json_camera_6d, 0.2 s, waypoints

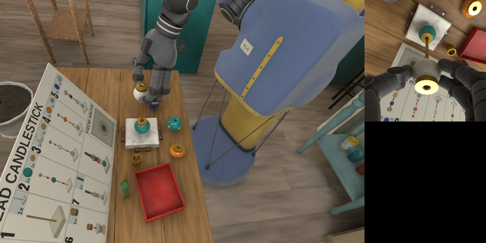R -113 -91 600, -43 68 59, 54 72 -43, 38, tips 0 -30 176, 15 29 178, -15 31 178. Camera 663, 16 -60 -79
{"arm": {"position": [-0.113, -0.091, 0.600], "rotation": [0.722, -0.138, 0.678, 0.545, 0.717, -0.434], "gripper": 0.038, "thumb": [0.000, -0.030, 0.176], "index": [0.015, 0.029, 0.178], "middle": [-0.015, 0.031, 0.178]}}

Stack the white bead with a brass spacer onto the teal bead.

{"arm": {"position": [-0.116, -0.079, 0.617], "rotation": [0.721, -0.137, 0.679, 0.546, 0.716, -0.435], "gripper": 0.023, "thumb": [0.000, -0.019, 0.173], "index": [0.015, 0.021, 0.176], "middle": [-0.015, 0.021, 0.176]}}
